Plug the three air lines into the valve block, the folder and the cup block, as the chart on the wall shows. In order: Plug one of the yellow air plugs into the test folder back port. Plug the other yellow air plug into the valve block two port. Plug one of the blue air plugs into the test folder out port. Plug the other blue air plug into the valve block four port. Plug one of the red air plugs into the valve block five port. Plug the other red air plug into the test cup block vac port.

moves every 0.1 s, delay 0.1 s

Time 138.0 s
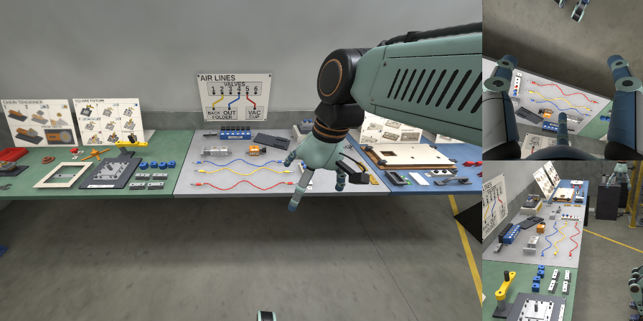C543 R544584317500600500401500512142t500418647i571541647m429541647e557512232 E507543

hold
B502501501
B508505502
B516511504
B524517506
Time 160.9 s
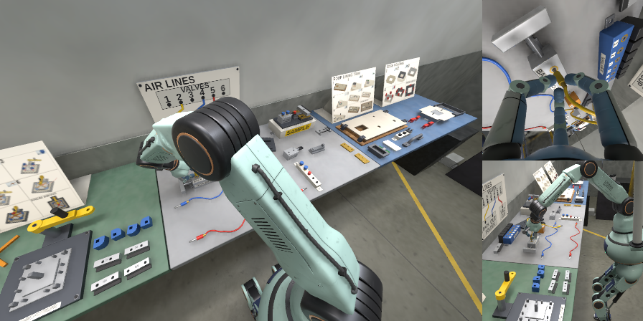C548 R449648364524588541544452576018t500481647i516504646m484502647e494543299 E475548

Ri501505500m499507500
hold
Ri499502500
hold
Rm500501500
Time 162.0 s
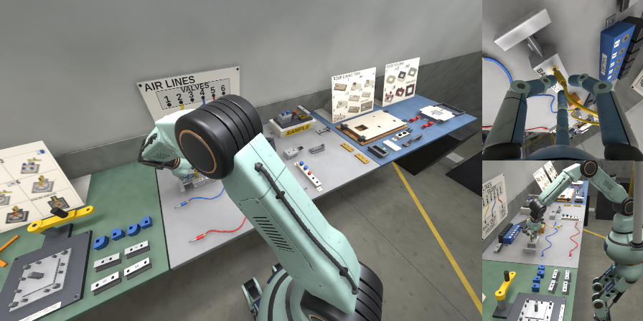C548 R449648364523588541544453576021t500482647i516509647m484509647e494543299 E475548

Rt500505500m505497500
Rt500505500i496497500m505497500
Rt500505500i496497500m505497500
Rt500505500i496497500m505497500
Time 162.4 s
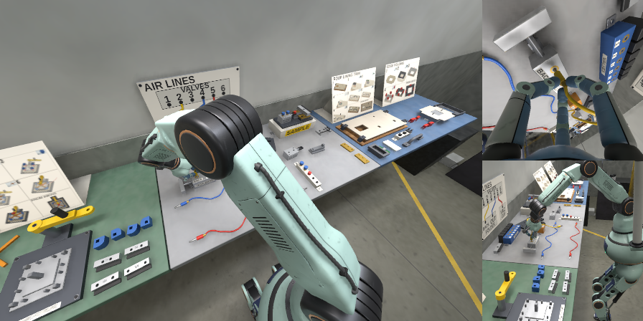C548 R449648364523588541544453576010t500488647i512507647m489507648e494543299 E475548

Rt500500499i500500499m506496499
Rt500499499i500500499m507496498
Rm508495498
Rm508496498
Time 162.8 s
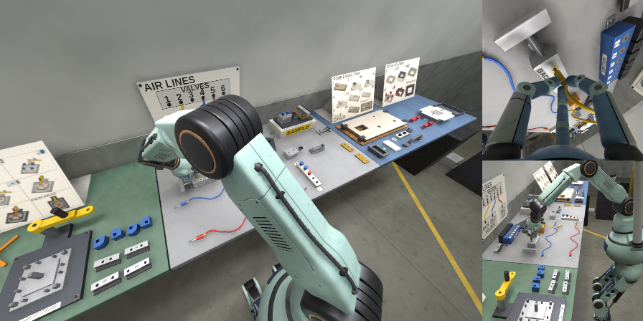C548 R449648364523588541544453576009t500487647i514507647m492504648e494543299 E475548

hold
Rt500505498i492497497m509495495
Rt500510495i486493493m514492490
Rt500514493i481491489m519489486
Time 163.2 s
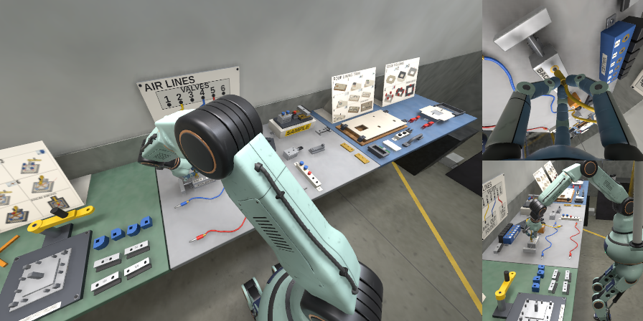C548 R449648364523588541544453576006t500488646i514506647m494503648e494543299 E475548

hold
hold
R500503501
R500506501
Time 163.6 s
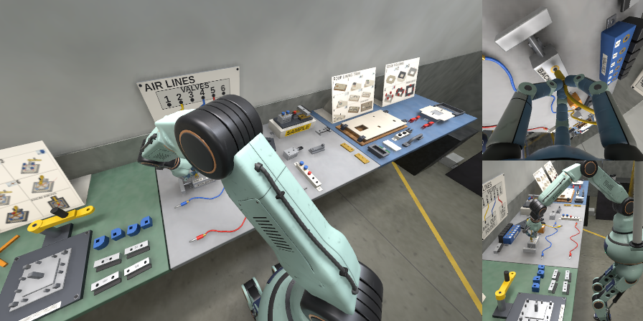C548 R449648364523588541544453577003t500492644i513506647m494502647e494543299 E475548

R500509501
R500511502
R501512502
R501514502
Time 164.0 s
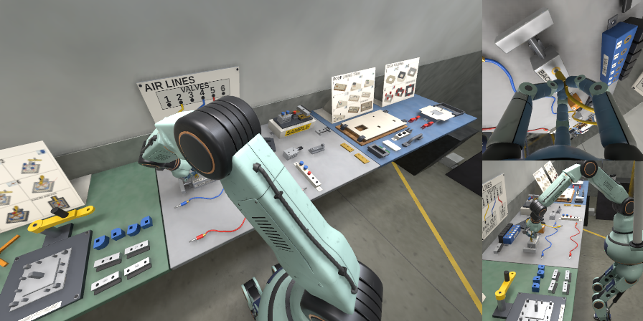C548 R449650364523588541544453576003t500494643i512507647m494503647e493544300 E475548

R500516502
R500513502
R501512502
hold
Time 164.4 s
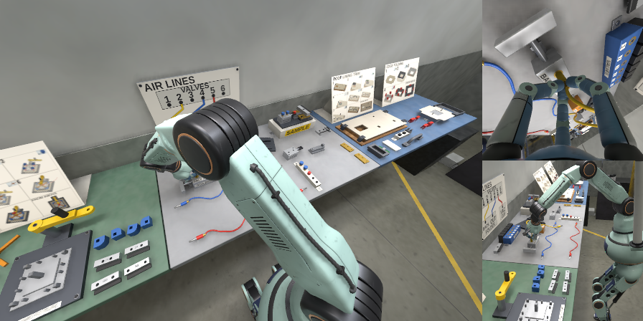C548 R448652364523588541544453576002t500494643i512508647m494504647e492545300 E475548

R501511503
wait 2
R501501503
R501493503
R501493502
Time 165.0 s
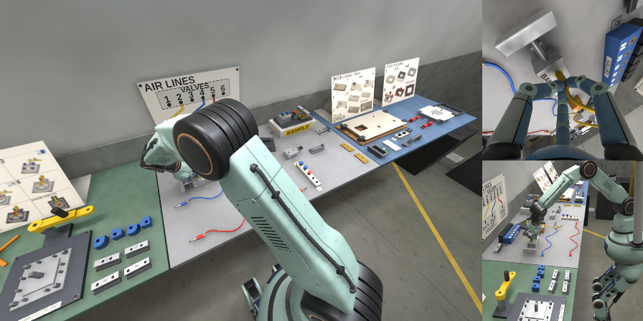C548 R449651364523588541544453576003t500493644i512507646m494503647e493544300 E475548

R500495501
hold
hold
hold
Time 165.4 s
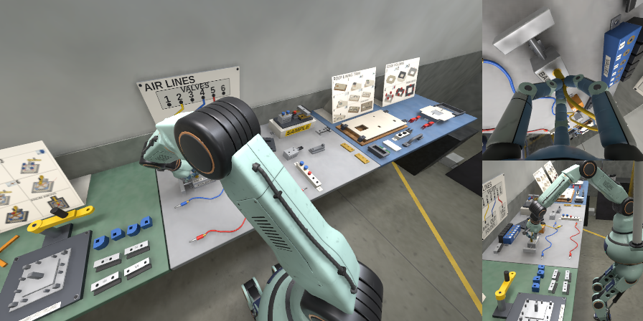C548 R449650364523588540544453577003t500491645i512504646m493500647e494544300 E475548

hold
Rt500508496i484494491m517494489
R500498500t500501498i492498495m507500494
Rt500491501i502504499m494508499
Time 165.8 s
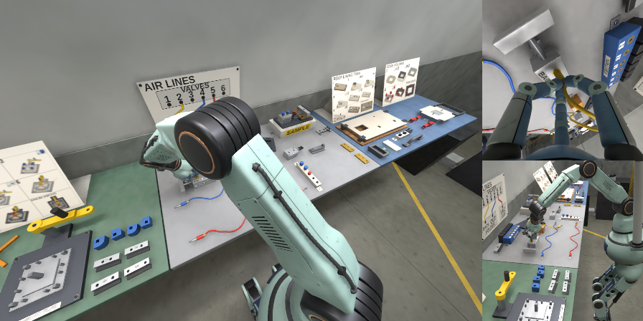C548 R449650364523588540544453577003t500491645i512504646m493500647e494544300 E475548

Rt500488502i506506501m488511500
R499497499t500487502i508507501m487512500
R499495498i506504501m490511500
R498491495t500498500m496504500
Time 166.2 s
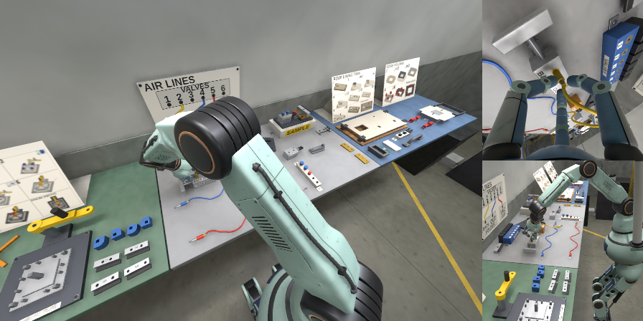C548 R449649364523588541544453576025t500479646i518510646m482510646e494543299 E475548

R495484491m500500501
R491477487m502498500
R486472484499498498500
R483473482497494495500
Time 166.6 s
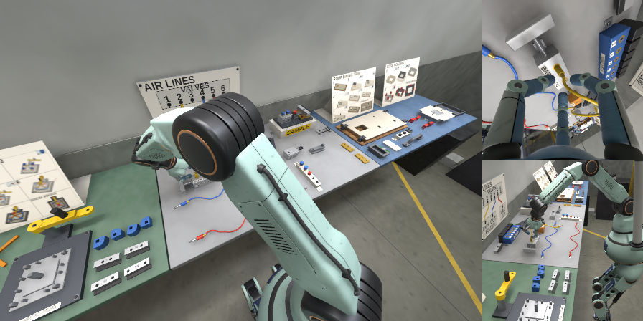C548 R446641360523588541543453577028t500478646i519511646m481511647e495540295 E475548

R482475482495490492500
R496482488493488490500
R511489493493487489500
R521495499493487490500
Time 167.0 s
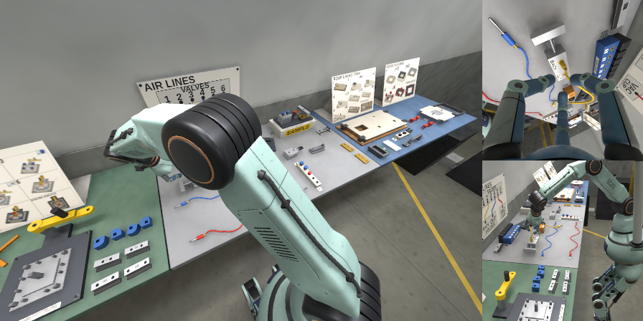C548 R442632353528588538525455586028t500478646i519511646m481511646e495538292 E475548

R524500502493487490500
R525502504492487490500
R525503504492487490500
R526504505492487490500
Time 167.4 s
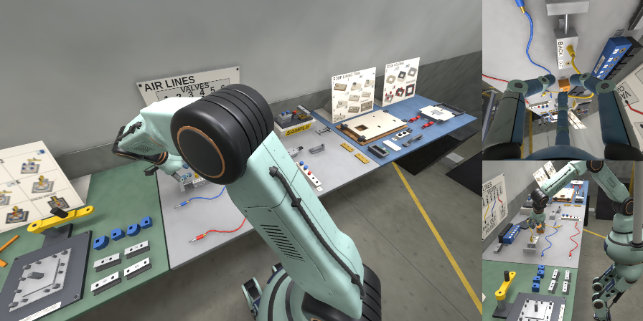C548 R453631354534588535500463593028t500478646i519511646m481511646e499535293 E475548

R525503505492487490500
R525503505491487491500
R525504504491487491500
R525504505491487491500
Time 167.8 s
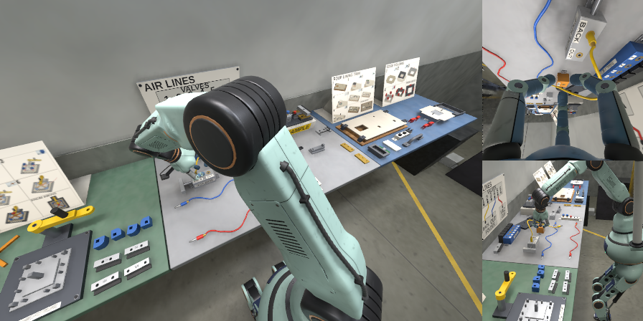C548 R464633356539587531476477594028t500478646i519511646m481511646e502534295 E475548

R524503505491487491500
R525503505491487491500
R525504505491488491500
R525504504491488491500
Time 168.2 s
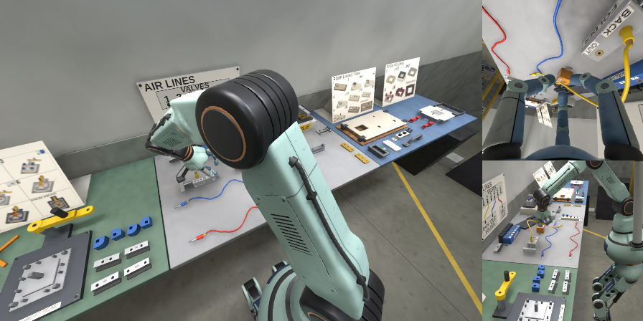C548 R475634358545585528456494590028t500478646i519511646m481511646e505533297 E475548

R525504505490487491500
R525503505490488492500
R525503505490488492500
R525504504489488492500
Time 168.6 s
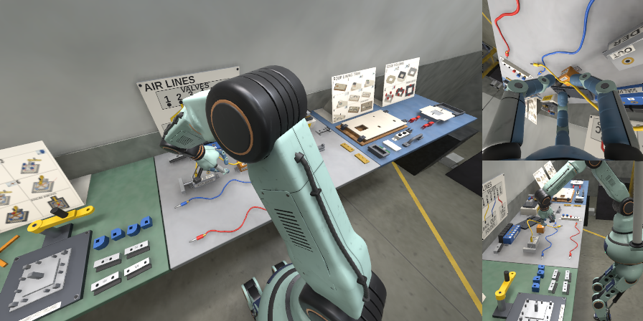C548 R487636360550583524440513579028t500478646i519511646m481511646e508532299 E475548

R525504504489488492500
R525503505489487492500
R525503505489487492500
R525504505489488493500
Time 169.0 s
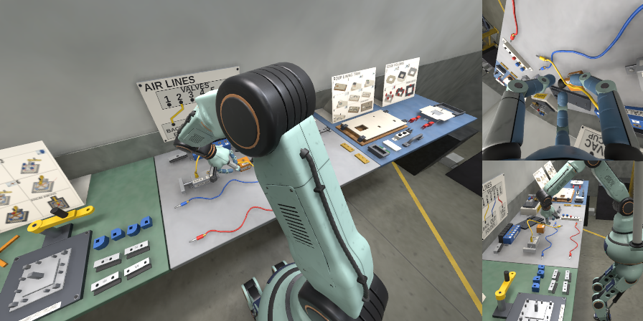C548 R498637362555581521429533562028t500478646i519511646m481511646e511532301 E475548

R525506505488489493500
R524506505488489493500
R524507505488488493500
R523509504488488493500
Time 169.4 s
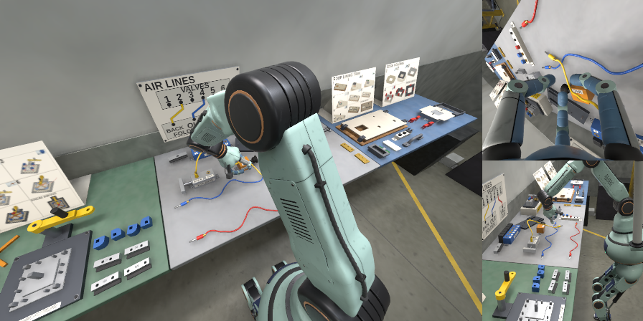C548 R509640364560578517424550541028t500478646i519511646m481511646e513533304 E475548

R523512504488489493500
R521514504488489493500
R520516504488489493500
R518518503487489494500
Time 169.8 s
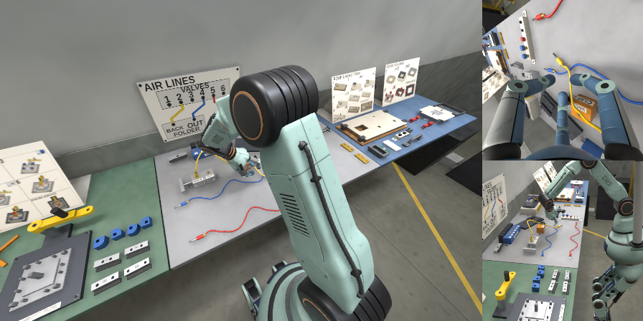C548 R519645366566574513425563517028t500478646i519511646m481511646e514537309 E475548

R517520504487489494500
R516522504489491495500
R515522503492493496500
R509514502496496498500
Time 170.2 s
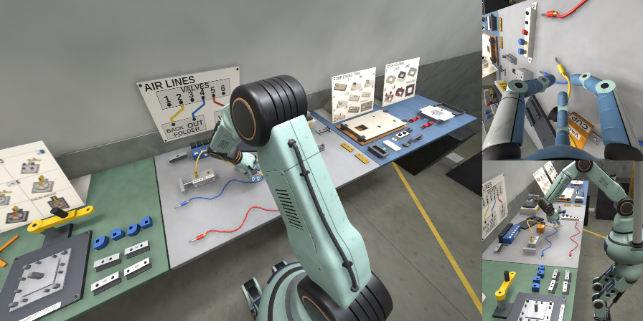C548 R527654367570571510429570494028t500478646i519511646m481511646e513543315 E475548

R503504500
hold
hold
hold
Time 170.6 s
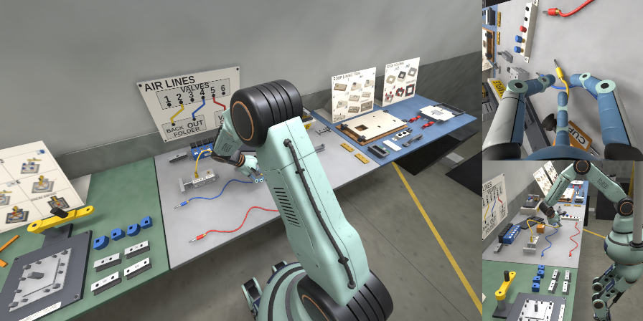C548 R528657368570570510430571491028t500478646i519511646m481511646e513543316 E475548

R507503504500506502500
R515507508500513504500
R518509509500516505500
R517509508500516504500
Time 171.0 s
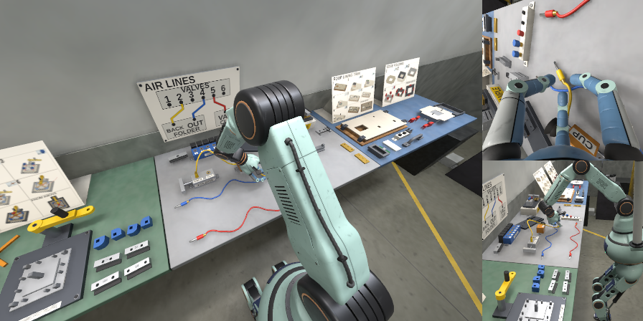C548 R532659370568573501427568500028t500478646i519511646m481511646e516546320 E475548

R515510507500516503500
R513512505499515503500
R510515504499512502500
R506517502500508501500
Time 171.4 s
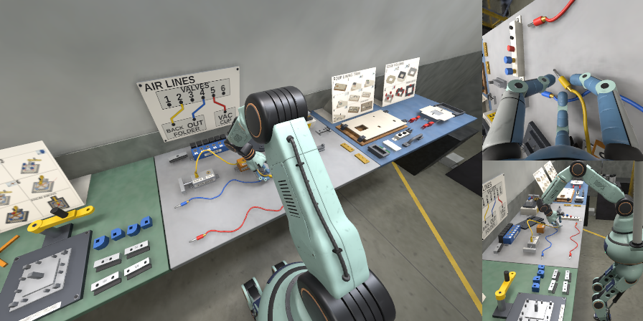C548 R538663372564576487426565515028t500478646i519511646m481511646e520550325 E475548

R504515500500504500500
R502510499
R502508499
Ri501505502m499505502
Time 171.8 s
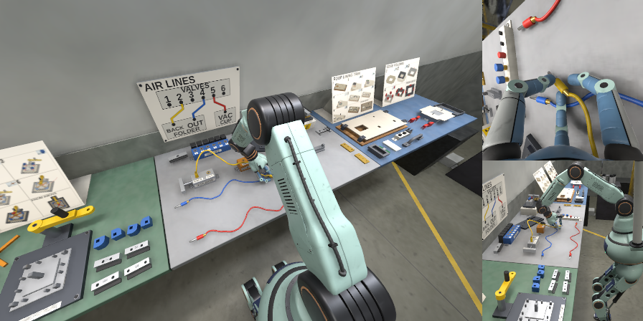C548 R539668372562576482427565521024t500478646i518506644m482506645e520555329 E475548

Ri502506503m498507503
Ri502507503
Ri502508504m497509504
Ri503509504m497510504
R503505499i503510504m496511504
R501500499i503511504m496512504
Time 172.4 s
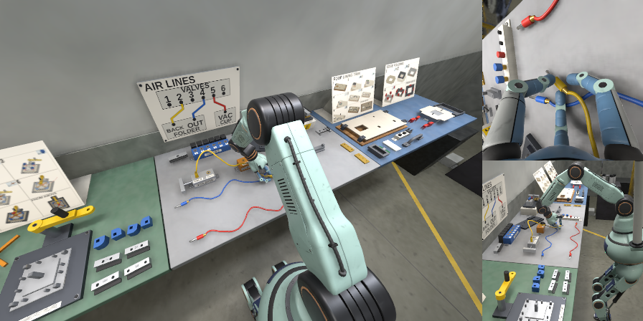C548 R539668372562576482426564521023t500478646i518506645m483506645e520555329 E475548

R500495500i503512504m496513504
R500496501i504512503m496512503
R502500502
R504507501
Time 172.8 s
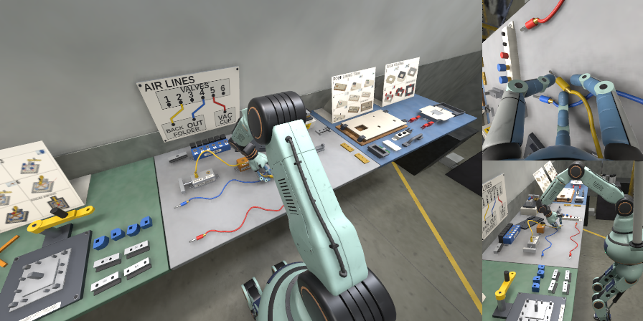C548 R539666372562576482427565520029t500478646i519513648m482514648e521554328 E475548

R505513500i502505501m496505502
R505514500m495505502
Rm494507503
Rm493509504
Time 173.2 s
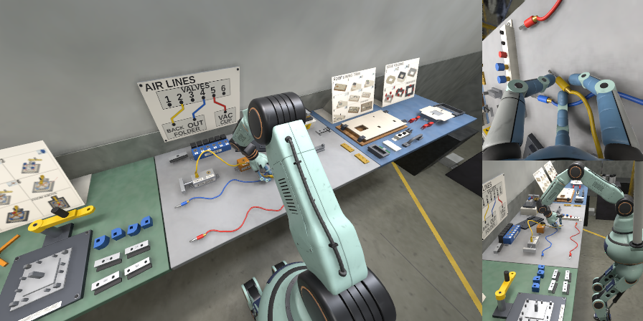C548 R540667373562577482426564521024t500478646i519508646m484509645e521555329 E475548

Ri502512503m492510504
Rt500503500i490497501m507497501
Ri484494494m515492493
R505508499
Ri491500497m511498495
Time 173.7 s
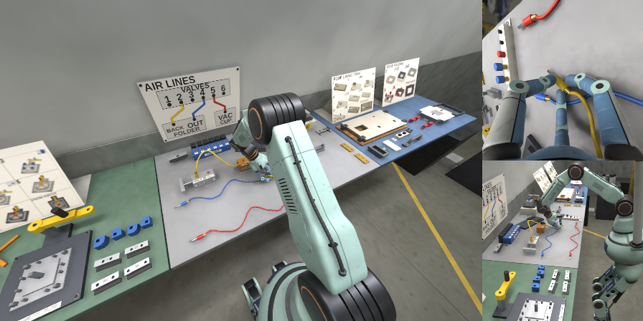C548 R540668373562577482426564520014t500480647i513502644m488502644e521555329 E475548

Ri490501498m511500496
Rt500502500m512499496
Rt500503500i490500498m512498496
hold
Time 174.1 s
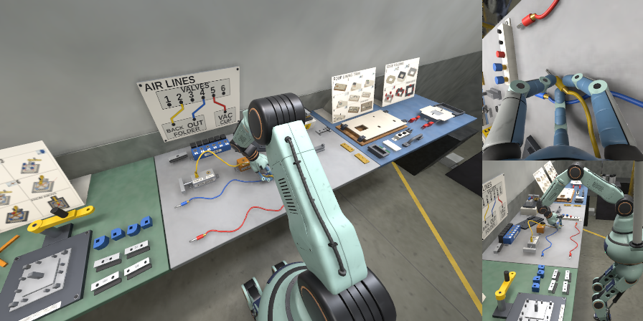C548 R541669373562576483426565520014t500480647i512501645m488501644e521555329 E475548

hold
hold
R502501499
R502498499
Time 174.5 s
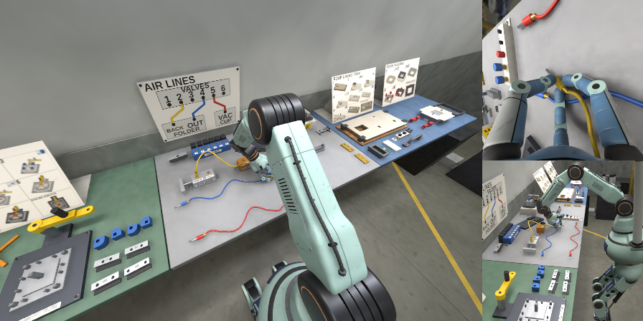C548 R541668373562576482426565520014t500480648i513501646m488501645e521555329 E475548

R502492499t500502498i489499496m513497494
R501486499i488497495m513495494
R500480499t500500497i487496495
R500478500i486495495m513495494
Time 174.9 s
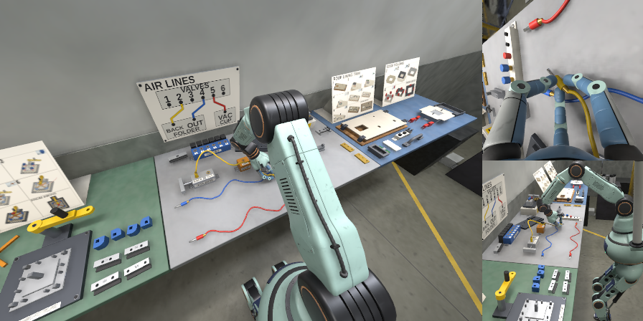C548 R541663372562576482426565520013t500481646i513501647m488500645e522551327 E475548

R500485500t500500499
Rt500501501i486495494m513497495
hold
hold
